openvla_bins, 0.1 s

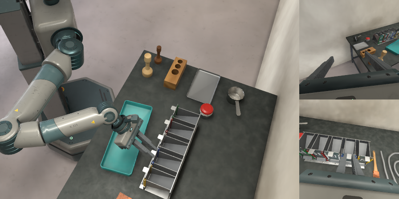R 10 208 1171, 62 62 47, -40 77 -49, 19. L 73 -583 1463, 64 76 13, -65 62 -45, 128. Camera 2051, 3 -53 -85

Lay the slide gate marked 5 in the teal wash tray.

128 122 119 128 128 128 0 128 128 128 128 128 128 255
